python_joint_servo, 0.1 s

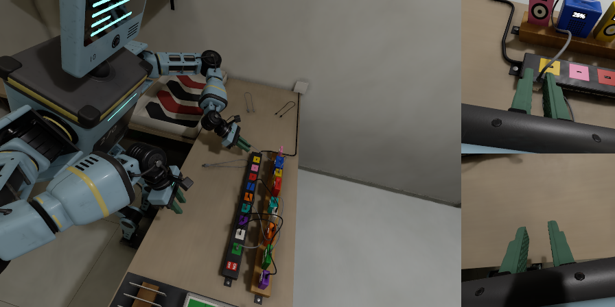R joints 149 55 -114 128 87 -73 -113, 462 -228 170, 31 3 -95, 10 -99 0, 26. L joints 117 40 -111 115 18 -71 -82, 608 181 70, 84 4 -54, 1 -100 -5, 14. Torso joints 381. Base. Camera 636 -518 767, -10 67 -73, 97 24 9
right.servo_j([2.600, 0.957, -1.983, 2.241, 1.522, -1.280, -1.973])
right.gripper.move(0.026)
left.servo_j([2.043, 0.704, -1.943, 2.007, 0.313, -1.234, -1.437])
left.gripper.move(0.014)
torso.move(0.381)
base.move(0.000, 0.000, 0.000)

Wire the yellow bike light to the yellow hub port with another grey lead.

right.servo_j([2.600, 0.957, -1.982, 2.242, 1.522, -1.279, -1.972])
left.servo_j([2.058, 0.608, -1.938, 1.876, 0.397, -1.220, -1.522])
left.gripper.move(0.000)
